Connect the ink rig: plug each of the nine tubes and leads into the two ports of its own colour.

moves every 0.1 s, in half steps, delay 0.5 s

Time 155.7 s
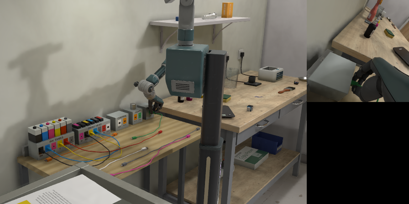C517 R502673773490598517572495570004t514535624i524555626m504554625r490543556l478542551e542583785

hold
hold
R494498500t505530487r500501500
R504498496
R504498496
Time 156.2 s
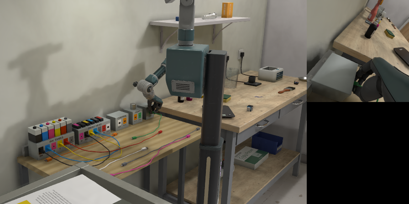C517 R501673774491598517572495570004t513535624i524555626m504555625r490543556l478542551e542583785

hold
hold
Rt505529488
Rt504521492i498489495m501491495r500499502l500499501
Rt502506497i499501498m502502498r500499503l501499503
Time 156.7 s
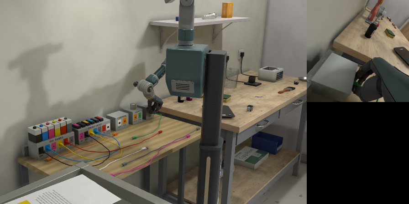C517 R501673773489598517572496570004t514536624i524555626m504555625r490543556l478542551e542583785

Rt501495500i500509499m502509500r500498508l501498507
Rt501493500i500509499m501510500r500498507l500499505
Rt501492501i500508500m501509501
Rt500496501i500503501m500503501r500500502l500500502
Rt500499500r500500502
Rm500499500
R504496496t500501500l501500501
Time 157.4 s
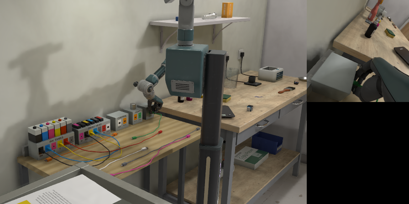C517 R501673773489598517572496570012t515533624i524560625m506560625r490541562l479540556e542583785

R506490494
R509478481500496500500
R507472465500490500500e502488502
R488478443500478498500
R464486420500464496500
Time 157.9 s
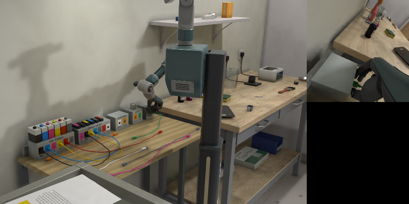C517 R501672773489598517572496570022t515528624i524565626m506565626r490540566l479539559e543583785

R449492404498452496500
R440494396498446496500
R438496392498444496500
R438496392500444496500e391518462
R440494392500446498500e392514452
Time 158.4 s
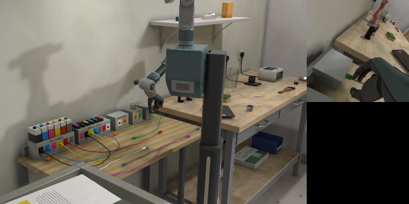C517 R499667762488598515559495580022t515529624i524565626m506565625r490540566l479539559e536583785

R438494392500446498500
R438494392500444496500
R438494394500444496500
R440494394500446496500
R440494398500448498500
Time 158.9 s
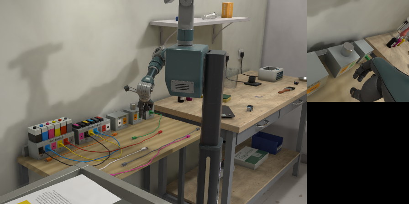C517 R482666734486599507512495599022t515529624i524565626m506565625r490540566l479539559e507588775

R452496415500454498500
R463498437500462498500
R481502465500472500500
R495504486500482500500
R502504496500492500500
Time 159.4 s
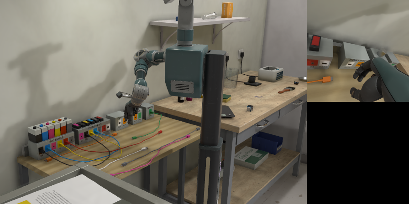C517 R465665706488599501462495592022t515529624i524565626m506565625r490540566l479539559e484589757

hold
hold
R500500498500500500500
hold
R504498498i500499500m500499500
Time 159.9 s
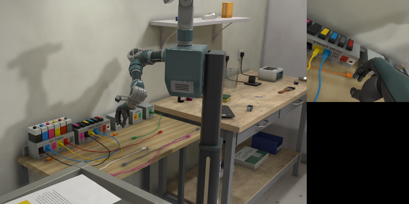C517 R460666697490599498442495581022t515529624i524565626m506565625r490540566l479539559e479587752

R512500497
R524504496
R538508495500498500500
R552508494
R568510493500498500500
R574516494500496500500e497522484
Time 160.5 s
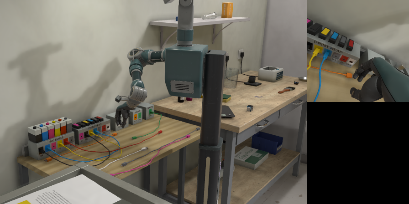C517 R460666697489599498442495581021t515529624i524565626m506565625r490540566l479539559e479587752

R560528494e484510475
R536536495
R516534497
R506524500
R502512500
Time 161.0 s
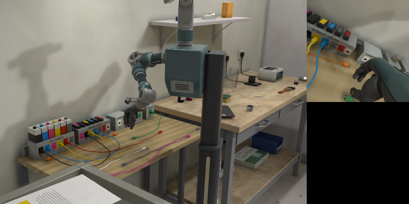C517 R475669696489599498440496580021t515529624i524564626m506564625r490540566l479539559e479593750

R500504498
hold
hold
R498508494t500502500i500499500m500499500
R493516492502498500500t500504499i500497499m500498499r500500499
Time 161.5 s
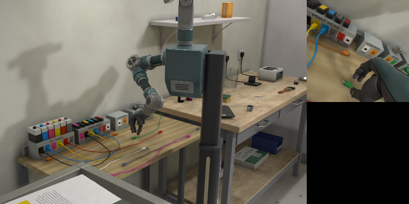C517 R480676696489599497440496580021t515529624i524564626m506564625r490540566l479539559e478596747

R495520492t500502500i500499500m500499500r499500500
R498520496500500500500
R502518498
R502516500
Rr501500500
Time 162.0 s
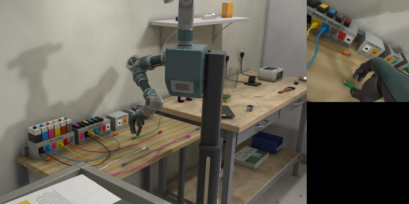C517 R479678695490599498440495580018t515530624i524563625m506563625r490540566l479539559e478597746

hold
Rt500499500
hold
Rt500502500i500496500m500497500
Rt500504500i500494500m500495500
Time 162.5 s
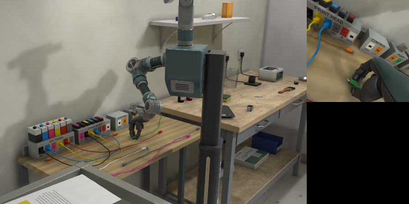C517 R478682695490599498440496580017t515531624i524563626m506563625r490540566l479539559e478599745

Ri500494500m500495500
Rt500506500i500493500m500495500
Rt500505500i500493500m500495500
Rt500501500i500498499m500495500
Rt500504499i499496498m500499499
Rt501515495i498491497m499495497r500500498l500500499
Rt502526490i497486495m499491495r500500497l500500497
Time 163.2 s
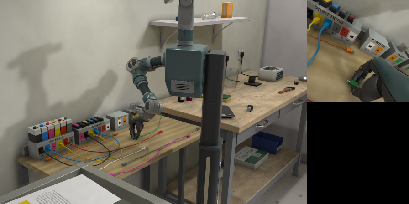C517 R478682695490599498440496580010t515533625i524557626m506558625r490540566l479539559e478599745

Rt504533485i496483493m499487493
R502500498t504531486i495483492m499487493r500500497l501500498
R502490498r499500497l501501498
R502478500500502500500i494484493l500501498
R511464511500512500500i495483493r500500497l500500498
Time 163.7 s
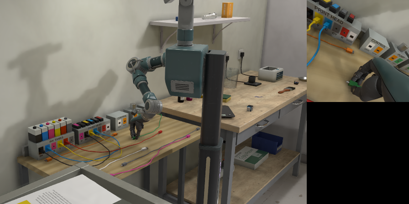C517 R478682695490599498440496580005t515535624i525554626m506555625r491540564l479540557e478599745

R522454524502526500500l500500498
R531454540502540500500r500501497l500501498e510478525
R540462551500552500500e508466525
R545472559500558500500e519470535
R545480563502562498500i500480492r500501498l500501498e540486551
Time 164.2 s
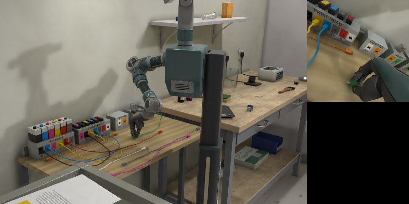C517 R479677696490599498442496582004t514536624i523555626m505555625r490540560l479540554e478598747

R545488563502562498500
R547492563502562498500t504527489i496483493m500488494
R545494563500562498500t504527489i492487494m500488494r499501499
R539494563500562498500
R529496566500560500500i496484493
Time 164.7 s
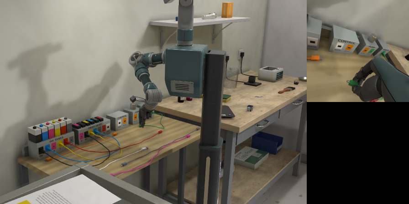C517 R489668711490599503486495599004t514536624i524555627m505555625r490541557l478542552e484592756

R517498569502560500500t505524491i496487495m498489495r500501500
R502504574502558498500t505523492m498490495
R484508575500554498500
R467514565500536500500t505524490i495486494m500489494
R460518551500518500500t505528489i494485494m499487494
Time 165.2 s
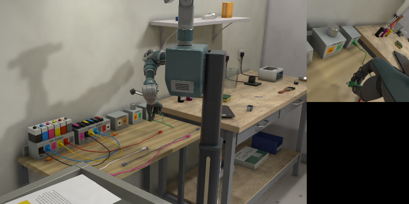C517 R500667729494600508542496591004t512536624i525553626m507556625r489543556l478542551e504590773

R466516533t506530487i494483493m499486493
R479510518
R490504507502500502500t505528488
R498502500t503523491i503483494m500490495
hold
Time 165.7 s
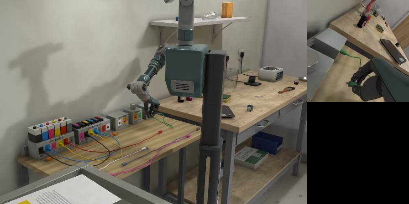C517 R495670747499600509574495567004t513536624i524554627m506556625r490543556l478542551e518585780

hold
Rt502524491m498490495
hold
hold
R500500500498504498500
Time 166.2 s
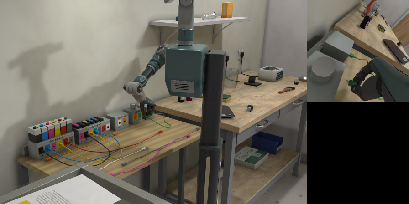C517 R492671750499600510574494567004t515536625i524555627m507555625r490543556l478542551e518585780

R496500502496510496500
R492502505494514494500
R492502505493516492500
R494502504496514494500
R494500504498510496500
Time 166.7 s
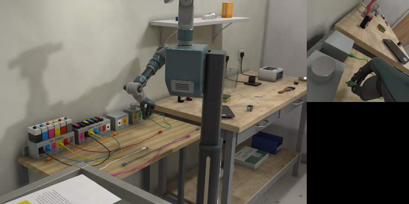C517 R492672750499600509575494566004t514535625i525554627m507555625r490543556l478542551e518585780

R492500507
R491498509e496492500
R490498507
R490498505
R492500503
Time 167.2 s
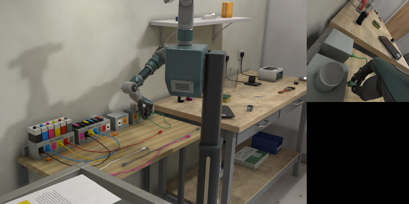C517 R490672752505600504582493557004t514535625i525554627m506554625r490543556l478542551e517585780

R492500503
Rt504525490m499490495
Rt504528488i495483493m499488494
Rt504531486i495482492m499487493
R498498500t505532486i494481492m498486493
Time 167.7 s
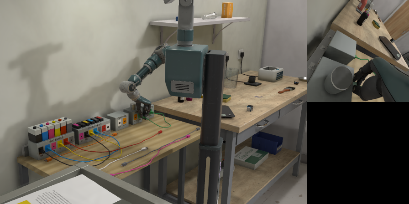C517 R487672754506600504582493556004t514535625i525554627m506554625r490543556l478542551e516584780

R496498500
R492498501i491483493
R490498501t505533485
R486498503500500502500
R486496505i494479491
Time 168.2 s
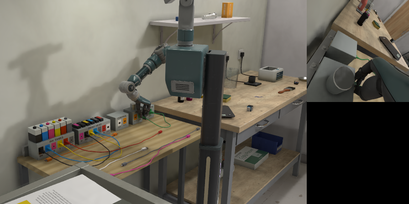C517 R487673754506600504582493556003t514536625i528552626m506554625r490543556l478542551e516584780

R484496505
R482496505
hold
hold
R484498507
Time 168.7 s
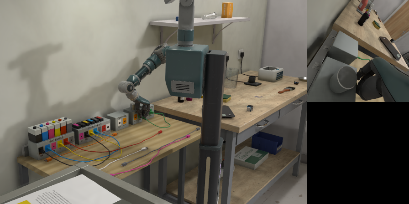C517 R486673755507600503582493556002t512538624i524555627m500554626r490543556l478542551e515584779

R483496509
R483496509
hold
hold
hold
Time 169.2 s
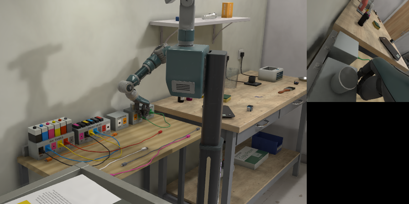C517 R486673755507600503582492556002t511539624i524556627m500555626r490543556l478542551e515584779

Rt508522490i495482492
Rt509523490i495481492r500500501l500499501
R484502503t509524489r500499501
R482504503t509525488i494481492m505482490r500499501l501499502
Rt509526487i495479491r500499501
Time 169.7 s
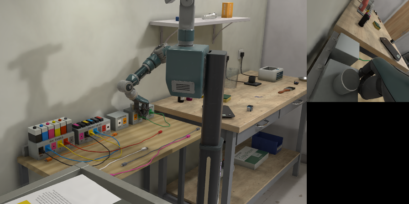C517 R485672756507600503582493556000t509543622i524554627m500557627r490543556l478542551e515584779

Rt510526487m502480489r500500501
hold
Rt507527485i492477490m497479488
R479504510t507528484m497478487
R477504508
R474504506t508530483i491477489m498477486r500500499
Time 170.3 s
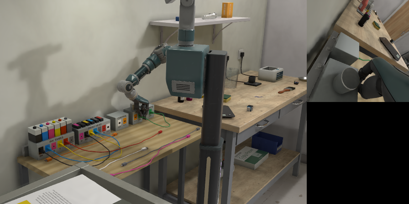C517 R485672755507600503583492556000t512545622i526555627m507558628r490542558l478541552e515584779

hold
Rt509531482i491476489m499476486l500501499
Rt510532481i491476488
Rt510533480i491475488m500476486r500501499
R478506504
